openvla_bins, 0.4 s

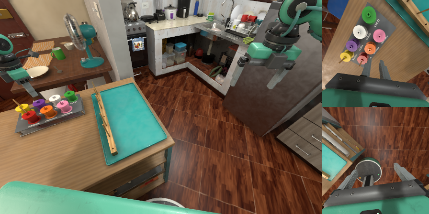R 306 -80 426, 0 69 72, 99 9 -9, 110. L -582 -65 574, -4 73 68, 82 41 -39, 24. Base. Camera 578, 0 -69 -72

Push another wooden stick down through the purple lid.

128 128 128 128 128 128 255 200 116 144 133 129 127 55 128 128 128
